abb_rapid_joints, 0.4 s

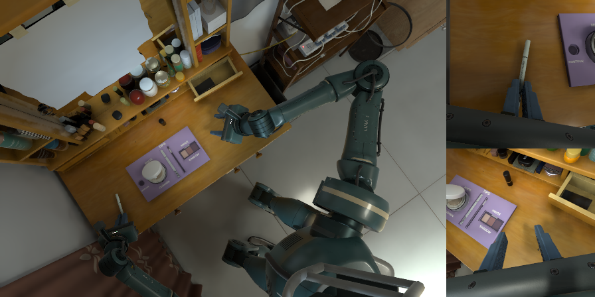R joints 77 80 -88 130 -126 55 48, 450 -286 125, 60 13 -79, 21 -98 0, 46. L joints 40 13 -21 76 -140 82 -28, 613 133 29, 36 -38 -85, -73 -68 -1, 7. Torso joints 316. Base. Camera 358 -130 1097, 4 -10 -99, -91 -43 1
T_ROB_R: MoveAbsJ [77.3,80.2,-87.8,130.4,-125.6,55.5,48.5], vmax, fine, tool0;
T_ROB_R: g_MoveTo 45.6;
T_ROB_L: MoveAbsJ [40.4,13.1,-21.5,75.7,-140.5,81.8,-27.6], vmax, fine, tool0;
T_ROB_L: g_MoveTo 7.0;
Set_torso [315.7];
Set_base [0.0,0.0,0.0];

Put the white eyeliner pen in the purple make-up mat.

T_ROB_R: MoveAbsJ [77.4,80.2,-87.8,130.4,-125.5,55.5,48.4], vmax, fine, tool0;
T_ROB_L: MoveAbsJ [43.3,10.5,-27.5,88.7,-145.8,90.7,-6.3], vmax, fine, tool0;
T_ROB_L: g_MoveTo 0.2;
Set_base [0.1,0.0,0.0];
